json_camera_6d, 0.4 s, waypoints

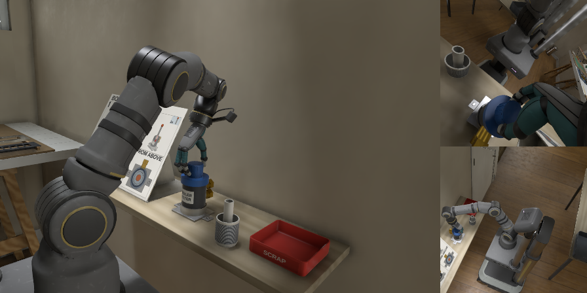R -67 56 875, 14 90 40, -75 36 -55, 41, tips 12 12 105, 19 65 105, 3 65 105. Base. Camera 407, 7 -97 -25
{"arm": {"position": [-0.067, 0.056, 0.875], "rotation": [0.644, 0.228, -0.730, -0.752, 0.359, -0.552], "gripper": 0.041, "thumb": [0.012, 0.012, 0.105], "index": [0.019, 0.065, 0.105], "middle": [0.003, 0.065, 0.105]}, "base": [0.000, 0.000, 0.000]}

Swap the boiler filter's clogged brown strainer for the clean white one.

{"arm": {"position": [-0.067, 0.056, 0.876], "rotation": [-0.225, 0.227, -0.948, -0.955, 0.140, 0.261], "gripper": 0.048, "thumb": [0.012, 0.008, 0.105], "index": [0.018, 0.070, 0.105], "middle": [0.003, 0.070, 0.105]}, "base": [0.000, 0.000, 0.000]}
